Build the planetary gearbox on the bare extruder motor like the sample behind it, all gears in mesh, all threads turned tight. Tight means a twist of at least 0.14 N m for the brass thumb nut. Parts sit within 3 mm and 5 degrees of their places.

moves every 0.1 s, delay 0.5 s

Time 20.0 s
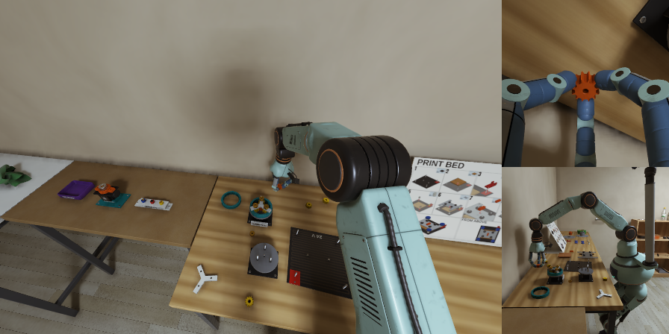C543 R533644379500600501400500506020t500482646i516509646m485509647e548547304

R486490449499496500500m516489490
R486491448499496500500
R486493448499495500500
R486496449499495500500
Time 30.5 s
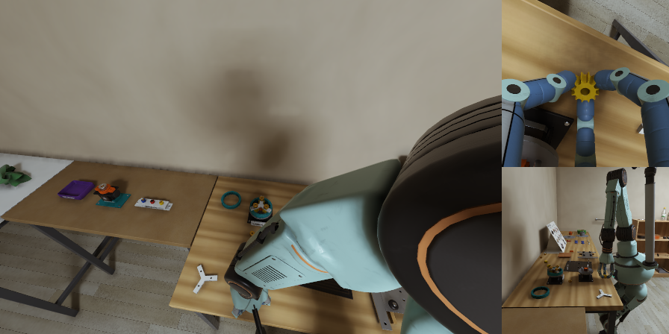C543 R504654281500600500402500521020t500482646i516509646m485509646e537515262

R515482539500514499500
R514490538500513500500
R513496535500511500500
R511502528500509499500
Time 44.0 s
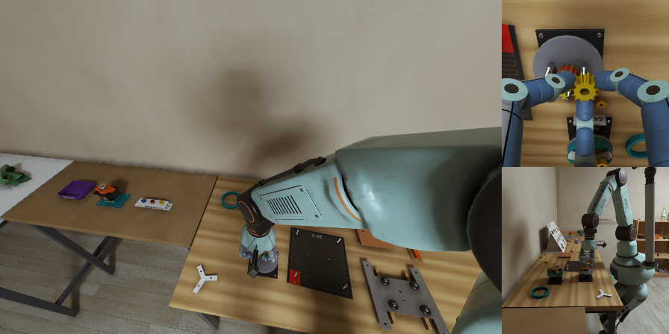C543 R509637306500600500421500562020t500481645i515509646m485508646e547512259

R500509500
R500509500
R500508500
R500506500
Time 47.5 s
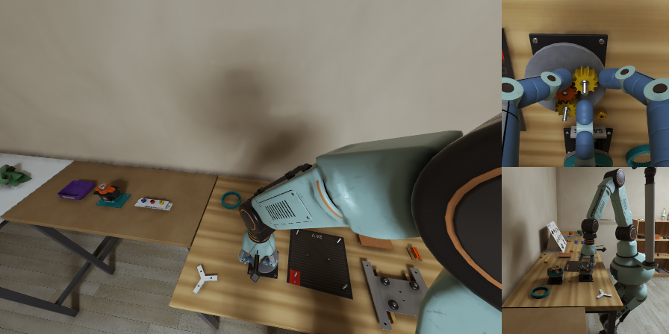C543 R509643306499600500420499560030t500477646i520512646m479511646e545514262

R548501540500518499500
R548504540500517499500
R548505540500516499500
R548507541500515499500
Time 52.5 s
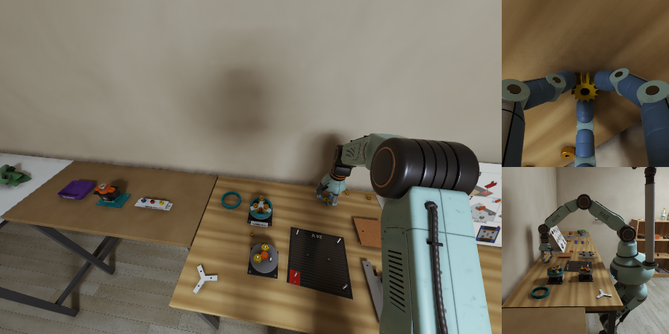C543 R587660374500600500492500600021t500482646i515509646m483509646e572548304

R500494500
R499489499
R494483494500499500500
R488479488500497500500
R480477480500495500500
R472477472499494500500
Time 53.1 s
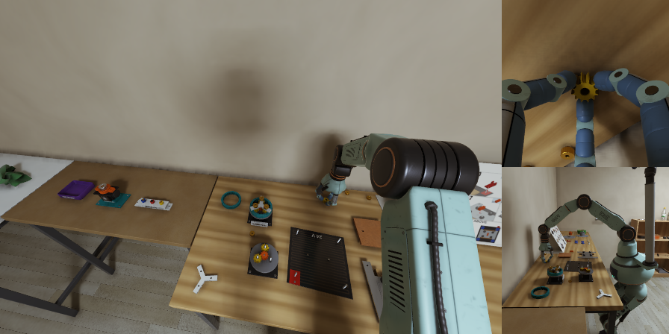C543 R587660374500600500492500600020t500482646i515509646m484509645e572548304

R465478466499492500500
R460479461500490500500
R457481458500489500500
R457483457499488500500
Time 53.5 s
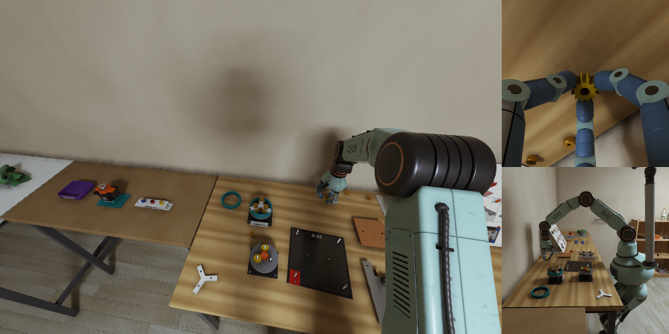C543 R584653371500600501490499599020t500482646i515509646m484509645e570543300

R457485457499487501500
R456487457499486501500
R456489456499485500500
R456490456499485500500
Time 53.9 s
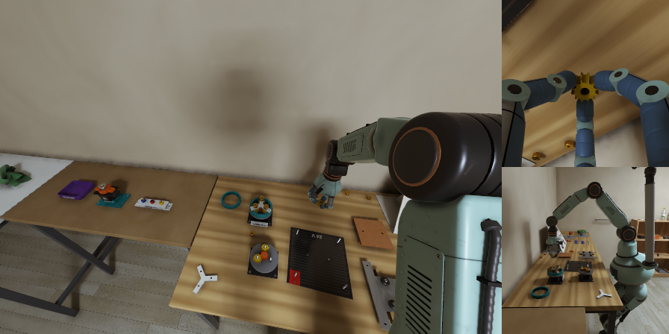C543 R570643357500600501478499597020t500482646i515509646m484509645e563528287

R456492457499484501500t500513494i485489491
R458494459499483501500
R464498464499484501500
R469500470499486500500
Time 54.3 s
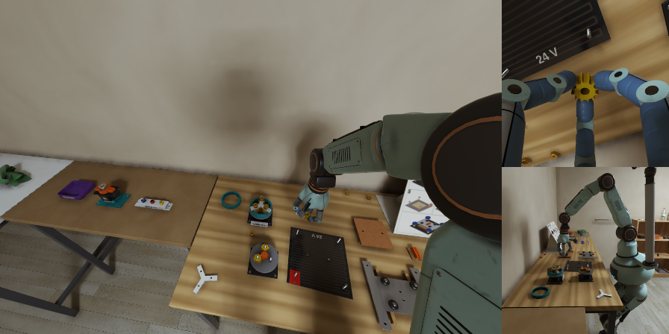C543 R551637338500600501459499591020t500482646i515509646m484509645e556517272

R474503476499487500500
R480505481499489501500
R486507487499492501500
R491507492499494501500
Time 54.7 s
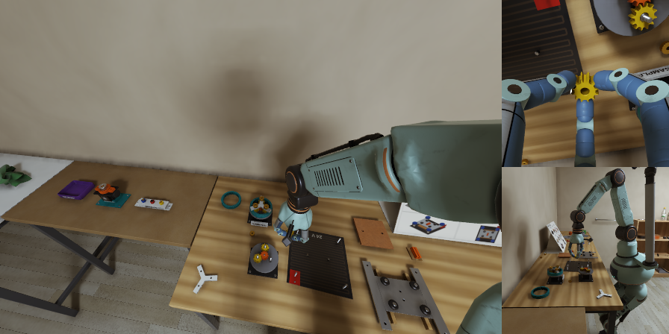C543 R533633319500600501439499579020t500482646i515508646m484509645e553511258

R496506496
R498505498500499500500
R499503499500499500500
R500501500
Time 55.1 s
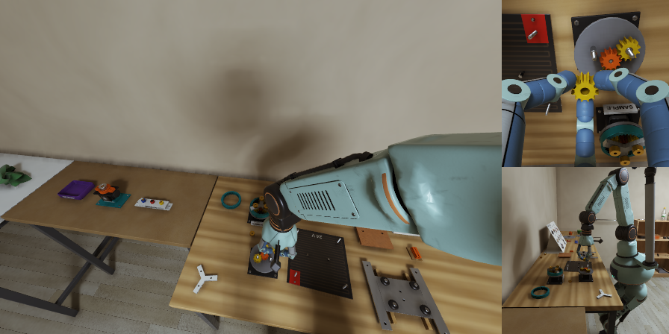C543 R522634307500600501425500566020t500482646i515508646m484509645e552510254

hold
hold
hold
R500502500
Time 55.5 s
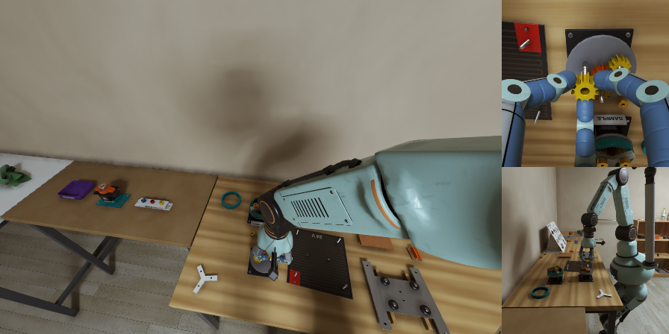C543 R520637305500600500421500561020t500482646i515508646m484509645e551510255

R500503500
R501504500
R501505500
R500507500
R500508501i486488491
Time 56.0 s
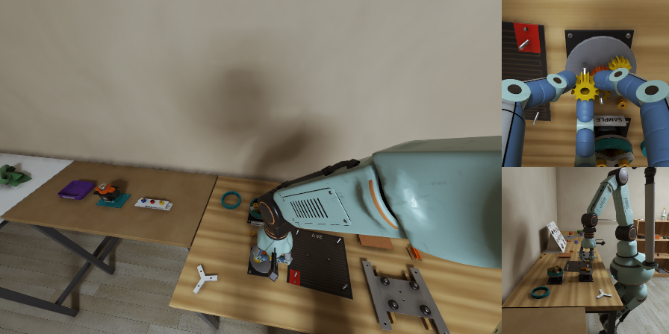C543 R520637305500600500421500561020t500482646i515508646m484509645e551511255

R500509501
R500509500
R500507500
R500505500
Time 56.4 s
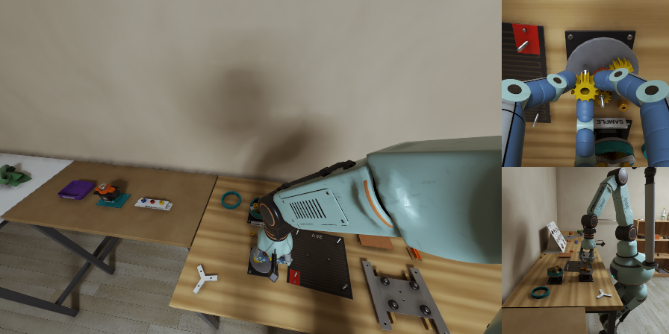C543 R520639305500600500421500561020t500482646i515508646m484509645e551511256

R500506500i485489491m512493494
R500508500
R500507500
R500506500
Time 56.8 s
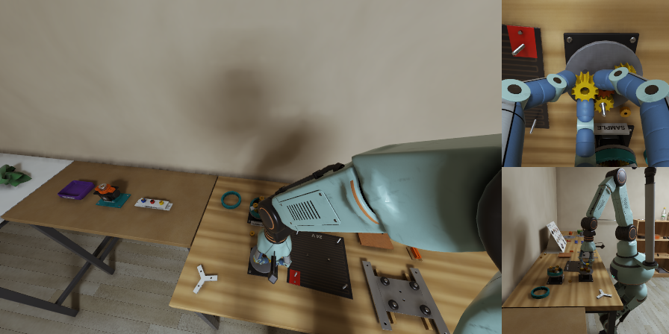C543 R520643305500600500421500561020t500482646i516508646m484509645e549512259

R500505500
R500503500
hold
hold
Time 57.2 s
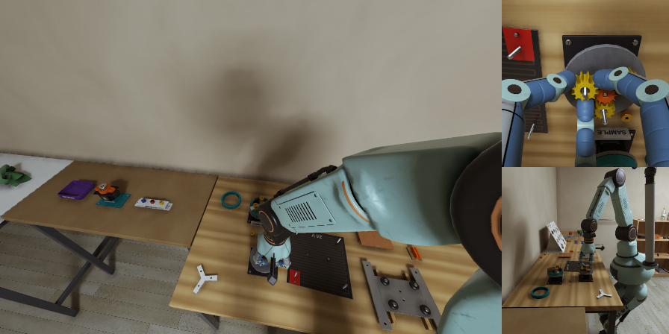C543 R520645305500600500421500561020t500482646i516508646m485509645e548513262

Rt500507497i492494496m506496497
Rt500499500i500499500m501500500
Rt500498500i502501500m498501500
Rt500496500i503502500m497502500
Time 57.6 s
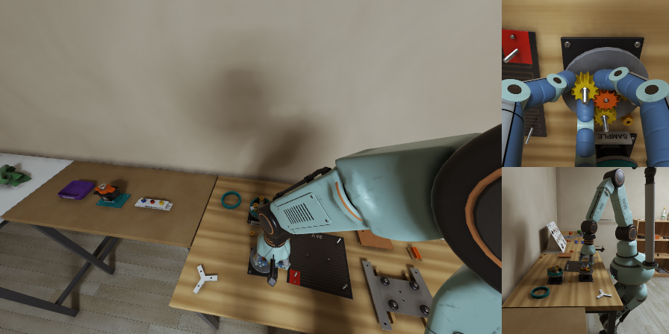C543 R520647305500600500421500561020t500482646i516508646m485509645e547514263

Rt500496500i503502500m497502500
hold
Ri503502500
Rt500499500i502502500m499501500
Rm498501500
hold
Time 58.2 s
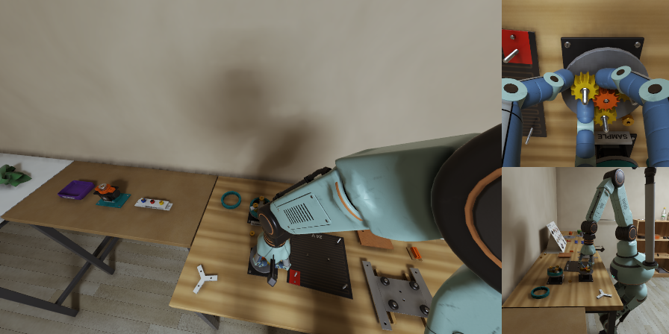C543 R520647305500600500421500561026t500478646i518509646m482511646e547514263

Rm499500501
hold
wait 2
R500497500
R500493500
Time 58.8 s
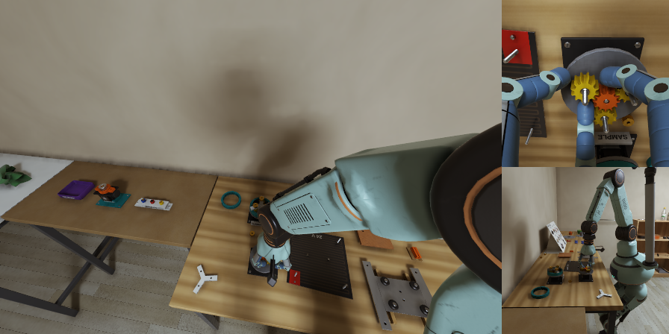C543 R520648305500600500421500561033t500476646i521512647m479512646e547514263

R500487500
R500483500
R500483500
R500485500
R500488500
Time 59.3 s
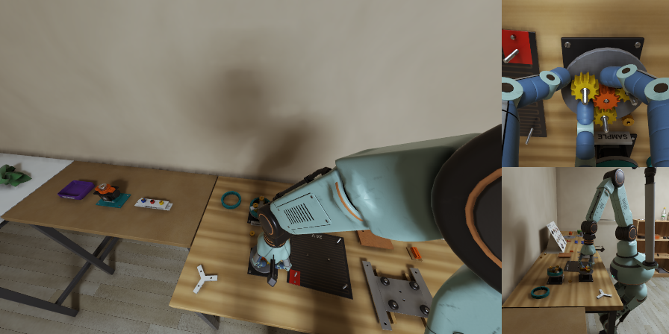C543 R520647305500600500421500561033t500476646i521512647m479512647e547514263

R500491500
R500495500
hold
hold
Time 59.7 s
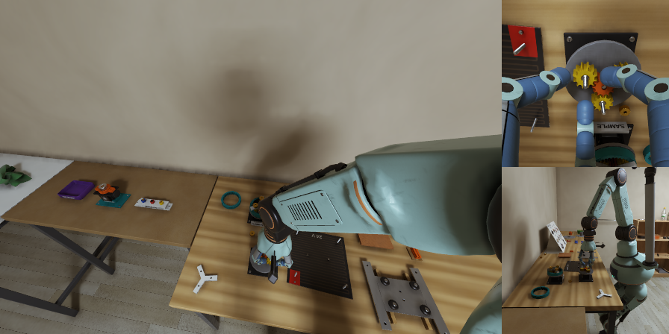C543 R520641305500600500421500561033t500476646i521512647m479512647e550512258

hold
R499495501t500488500i510506500m490506500
R498490504t500476500i520512500m479512500
R494487511500499500500t500467500i529517500m471517500
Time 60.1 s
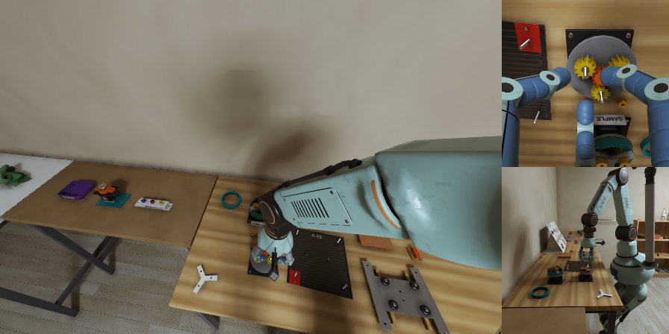C543 R520637305500600500421500561033t500476646i521512647m479512647e551510255

R490487519500498500500
R485489528500497500500m486508499
R481491535500497500500
R478495539500497500500
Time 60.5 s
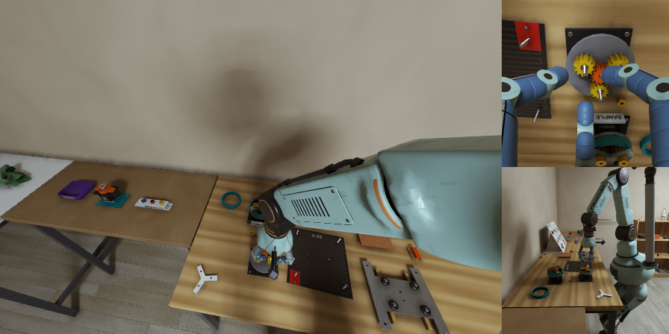C543 R519635305500600500421500561043t500470647i526514647m475515647e552510254

R477498542500498500500t500499500
R477501542500498500500
R477504543501497500500
R477506542501497500500
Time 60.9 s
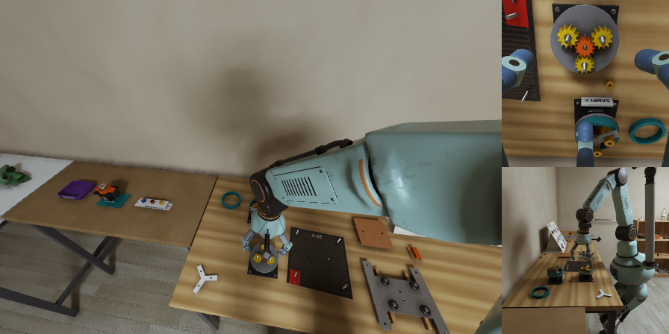C543 R514630315500600500419500558101t500441647i551529647m449529647e550511257

R477507542501498500500
R478509541501498501500
R478511541501497501500
R478514541
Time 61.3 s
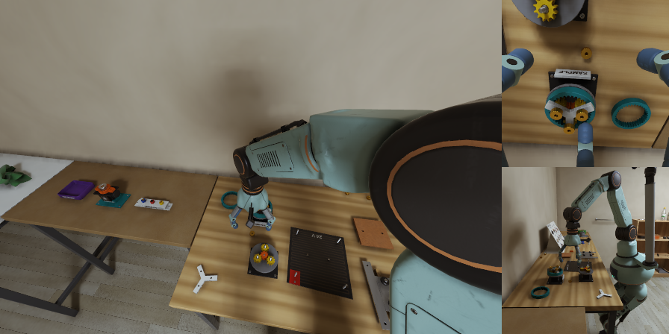C543 R504629333500600499416501555104t500440647i552530647m448530647e543518270

R478517539501498500500
R481519535501497500500
R484520529
R488520521501498501500
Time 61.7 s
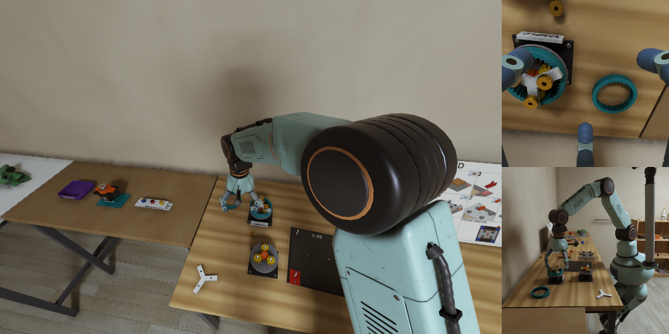C543 R494632351500600499414500552104t500440647i552530647m448530647e534529284

R492519515501498501500
R496516509500498500500
R498512505
R499508502501499500500
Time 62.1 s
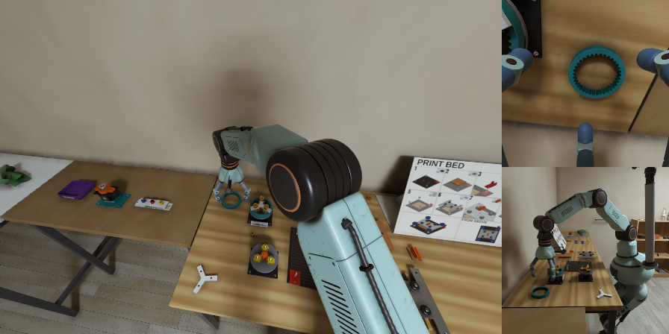C543 R485640367501600499413501548104t500440647i552530647m448530647e526545296

R499505500
hold
R500501500
hold
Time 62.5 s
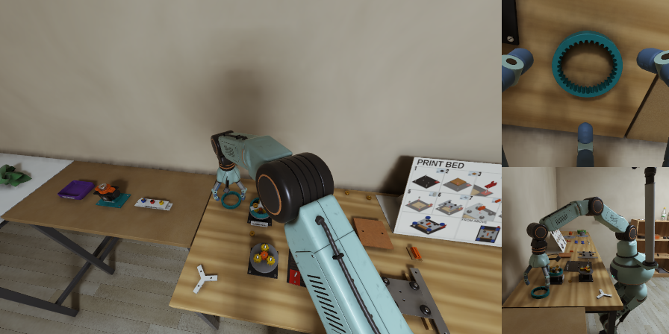C543 R481648373500600499411501546104t500440647i552530647m448530647e522556302

hold
R500504501
R499508502
R499512502
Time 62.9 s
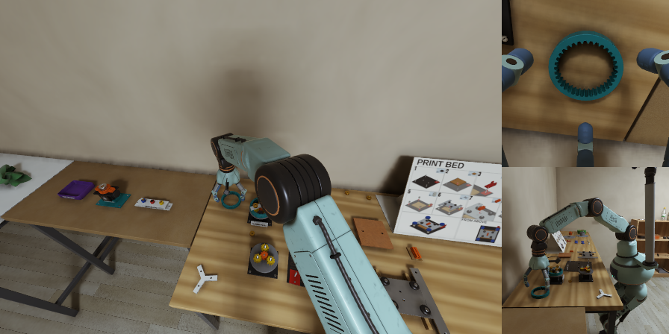C543 R481649373500600500411500545104t500440647i552530647m448530647e522557303

R499513502
R500514501
R500513500
R500510500
R500508500
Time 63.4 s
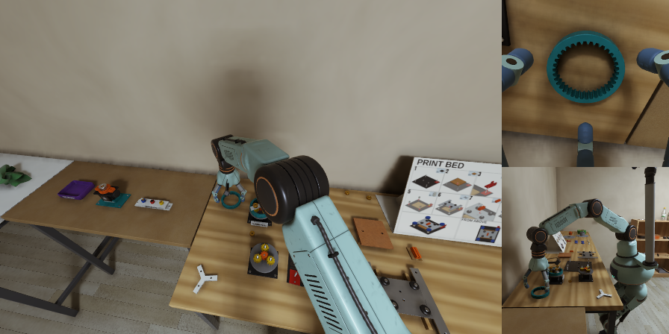C543 R481652374500600500411500545104t500440647i552530647m448530647e522559303

R500506500
R500504500
R500502500
hold
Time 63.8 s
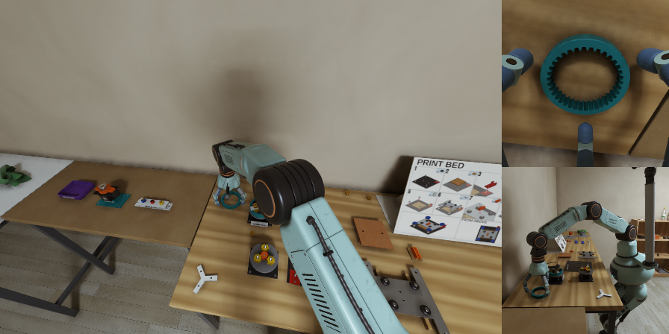C543 R481657374500600500411500545104t500440647i552530647m448530647e521562304

hold
hold
Rt500506500i496498500m504497500
hold
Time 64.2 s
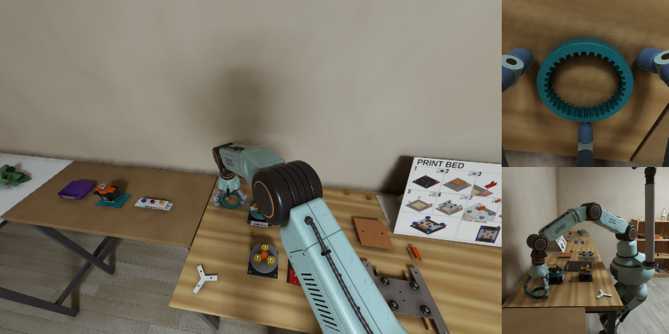C543 R481660374500600500411500545104t500440647i552530647m448530647e521563305

Ri496498500m504498500
Ri496498500m505498500
Ri496498500m505498500
Rt500496500i496498500m504497500
Ri496498500m504497500
Ri496497500m504497500
